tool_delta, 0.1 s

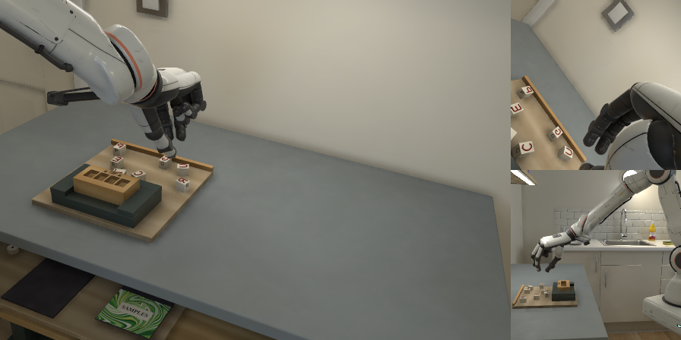R -115 419 811, 25 93 27, 3 -29 96, 23, tips 21 44 176, 33 88 178, 9 88 177, -14 57 93, -30 55 84. Camera 539, 5 50 87, 99 -10 0

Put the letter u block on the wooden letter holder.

R499515511504506494497t500503500i500498500m500498500r500501498l500500499
